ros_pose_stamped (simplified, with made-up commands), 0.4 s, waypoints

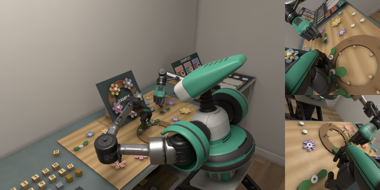R 513 -226 69, -1 2 -100, -51 86 3, 18, tips 17 24 106, 17 70 108, 6 43 74, -10 41 66, -21 39 59. L 466 -17 62, 1 -1 -100, -18 98 -2, 7, tips 17 -30 106, 18 -61 107, 7 -44 71, -10 -41 64, -21 -39 58. Base. Camera -290 842 829, 60 -66 -45, -75 -67 -2
right_pose: {position: {x: 0.5132, y: -0.2262, z: 0.0689}, orientation: {x: 0.262, y: -0.965, z: -0.012, w: 0.002}}
right_gripper: {position: 0.0177}
right_thumb: {thumb_x: 0.0165, thumb_y: 0.0236, thumb_z: 0.1062}
right_index: {index_x: 0.0169, index_y: 0.0695, index_z: 0.1082}
right_middle: {middle_x: 0.0063, middle_y: 0.0432, middle_z: 0.0744}
right_ring: {ring_x: -0.0099, ring_y: 0.0408, ring_z: 0.0656}
right_little: {little_x: -0.0215, little_y: 0.0392, little_z: 0.0594}
left_pose: {position: {x: 0.4660, y: -0.0168, z: 0.0616}, orientation: {x: -0.093, y: 0.996, z: -0.008, w: 0.005}}
left_gripper: {position: 0.0071}
left_thumb: {thumb_x: 0.0172, thumb_y: -0.0300, thumb_z: 0.1065}
left_index: {index_x: 0.0181, index_y: -0.0605, index_z: 0.1075}
left_middle: {middle_x: 0.0067, middle_y: -0.0438, middle_z: 0.0711}
left_ring: {ring_x: -0.0096, ring_y: -0.0408, ring_z: 0.0636}
left_little: {little_x: -0.0208, little_y: -0.0390, little_z: 0.0577}
base: {forward: 0.0000, left: 0.0000, turn_left: 0.000}

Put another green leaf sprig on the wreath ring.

right_pose: {position: {x: 0.5180, y: -0.2487, z: 0.0549}, orientation: {x: 0.478, y: -0.878, z: -0.006, w: 0.003}}
right_gripper: {position: 0.0180}
right_thumb: {thumb_x: 0.0165, thumb_y: 0.0231, thumb_z: 0.1060}
right_index: {index_x: 0.0169, index_y: 0.0696, index_z: 0.1081}
right_middle: {middle_x: 0.0063, middle_y: 0.0432, middle_z: 0.0745}
right_ring: {ring_x: -0.0099, ring_y: 0.0408, ring_z: 0.0651}
right_little: {little_x: -0.0213, little_y: 0.0392, little_z: 0.0590}
left_pose: {position: {x: 0.4212, y: -0.1032, z: 0.0608}, orientation: {x: -0.023, y: 1.000, z: -0.010, w: 0.005}}
left_gripper: {position: 0.0061}
left_thumb: {thumb_x: 0.0172, thumb_y: -0.0303, thumb_z: 0.1063}
left_index: {index_x: 0.0178, index_y: -0.0596, index_z: 0.1071}
left_middle: {middle_x: 0.0066, middle_y: -0.0438, middle_z: 0.0711}
left_ring: {ring_x: -0.0097, ring_y: -0.0410, ring_z: 0.0636}
left_little: {little_x: -0.0206, little_y: -0.0390, little_z: 0.0577}
